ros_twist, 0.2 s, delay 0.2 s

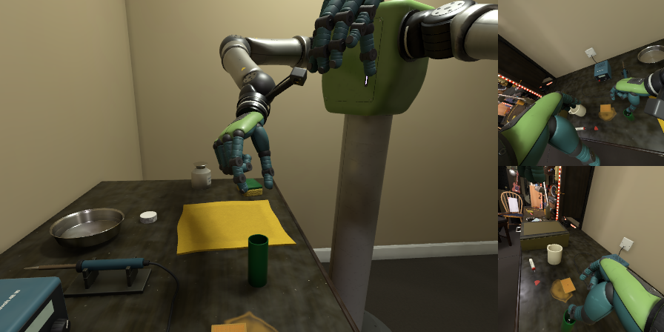R 594 228 192, 0 47 -88, 93 33 18, 34, tips 15 13 124, 15 81 125, 6 44 74, -10 40 66, -21 39 59. L 512 318 370, 0 0 -100, -100 -9 0, 96, tips 15 12 123, 21 -106 124, 4 -106 125, -13 -107 122, -28 -104 102. Camera 820 576 334, -50 -82 -26, -85 52 1

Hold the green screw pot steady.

right_twist: {linear: {x: -0.006, y: -0.011, z: -0.101}, angular: {x: -0.79, y: -0.12, z: 0.50}}
right_gripper: {position: 0.036}
right_thumb: {thumb_x: 0.000, thumb_y: 0.000, thumb_z: 0.000}
right_index: {index_x: 0.000, index_y: 0.000, index_z: 0.000}
right_middle: {middle_x: 0.000, middle_y: 0.000, middle_z: 0.000}
right_ring: {ring_x: 0.000, ring_y: 0.000, ring_z: 0.000}
right_little: {little_x: 0.000, little_y: 0.000, little_z: 0.000}
left_twist: {linear: {x: 0.000, y: 0.000, z: 0.000}, angular: {x: 0.00, y: 0.00, z: 0.00}}
left_gripper: {position: 0.096}
left_thumb: {thumb_x: 0.000, thumb_y: 0.000, thumb_z: 0.000}
left_index: {index_x: 0.000, index_y: 0.000, index_z: 0.000}
left_middle: {middle_x: 0.000, middle_y: 0.000, middle_z: 0.000}
left_ring: {ring_x: 0.000, ring_y: 0.000, ring_z: 0.000}
left_little: {little_x: 0.000, little_y: 0.000, little_z: 0.000}
